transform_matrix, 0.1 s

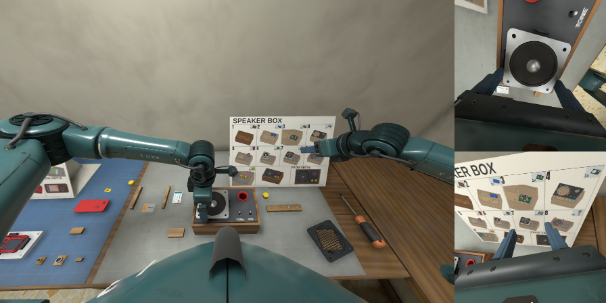R 509 -298 217, 68 20 -71, 26 -96 -2, 58. L 367 73 107, -2 6 -100, -100 -4 2, 104. Base. Head 0 43. Camera 112 0 572, 73 0 -68, 0 -100 0
right matrix: 0.689 0.262 0.676 0.509 0.175 -0.965 0.196 -0.298 0.704 -0.016 -0.710 0.217; gripper: 0.058
left matrix: 0.035 -0.999 -0.019 0.367 -0.998 -0.036 0.057 0.073 -0.057 0.017 -0.998 0.107; gripper: 0.104
base: 0.000 0.000 0.000
head: 0.001 0.751

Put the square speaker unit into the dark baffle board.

right matrix: 0.688 0.263 0.676 0.509 0.175 -0.965 0.196 -0.298 0.704 -0.016 -0.710 0.217
left matrix: 0.034 -0.999 -0.017 0.368 -0.998 -0.035 0.054 0.073 -0.054 0.015 -0.998 0.106; gripper: 0.094
